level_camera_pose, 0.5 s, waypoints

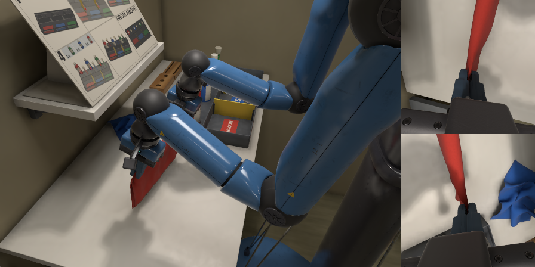R -60 550 748, -25 96 11, -89 -27 38, 3. L -148 551 540, -24 96 11, 89 27 -38, 5. Base. Camera 704, 2 62 79, 100 -3 0
R485637437475596511411473538003 L463638385476596511589527462005 B500500500

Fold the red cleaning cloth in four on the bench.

R485638437475596511412472540000 L462638385475596511588527460006
